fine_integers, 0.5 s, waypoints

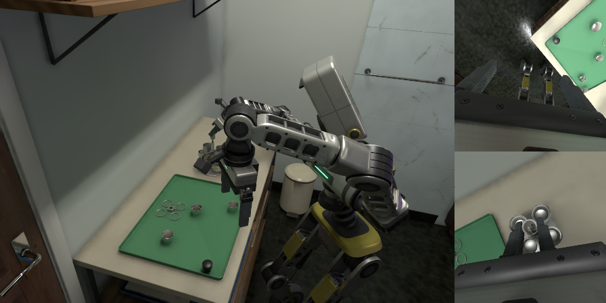R 325 -538 200, 38 -45 -81, -76 -65 0, 23. L 495 176 402, 0 0 -100, 0 -100 0, 110. Base. Camera 706 674 869, -30 -80 -52, -94 33 5
32504,-53792,19972,25140,-11480,8159,2264,49451,17643,40196,31407,2,6,11000,0,0,0

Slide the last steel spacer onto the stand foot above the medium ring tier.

32517,-53713,16755,25143,-11478,8160,1273,49454,17633,40190,31408,-1,4,11000,-6,1,0
